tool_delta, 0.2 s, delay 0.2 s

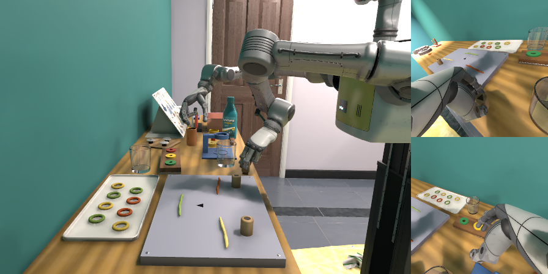R -34 245 1239, 20 87 -45, -98 14 -16, 53, tips 13 16 134, 26 85 135, 7 85 135, -11 43 71. L 157 366 1051, -27 95 17, 55 0 84, 22, tips 15 -31 134, 25 -70 136, 6 -68 135, -11 -45 62. Camera 417, 0 25 97, 100 -2 0

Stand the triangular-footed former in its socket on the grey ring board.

R500500500500500500501t500500500i500500500r500500500 L513460442498499503485t501481495i499510497m500509497r500499498
